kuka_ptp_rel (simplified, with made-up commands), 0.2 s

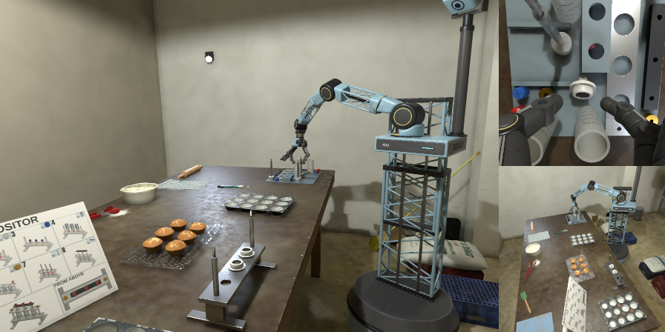R joints 89 67 -24 63 36 64 -55, -42 -818 105, 21 9 -97, 42 -91 0, 54, tips 0 -40 176, 30 124 158, 0 37 178, -30 122 160. Torso joints 719. Base. Camera 1840 712 566, -66 -73 -20, -74 67 -3

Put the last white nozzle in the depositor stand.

PTP_REL {A1 0.30, A2 0.84, A3 0.28, A4 -0.50, A5 0.19, A6 -0.32, A7 0.04}
GRIP(54.0)
